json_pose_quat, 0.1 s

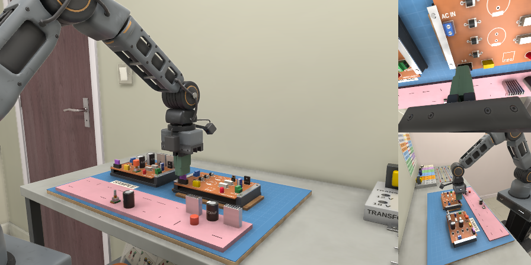R 526 -114 80, 0 0 -100, -18 -98 0, 0. Base. Camera -141 -496 306, 88 44 -17, 44 -90 -1
{"arm": {"position": [0.526, -0.114, 0.080], "rotation": [0.000, -0.996, 0.089, 0.000], "gripper": 0.000}, "base": [0.000, 0.000, 0.000]}

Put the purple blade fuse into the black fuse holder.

{"arm": {"position": [0.526, -0.114, 0.068], "rotation": [0.001, -0.996, 0.089, 0.001]}}
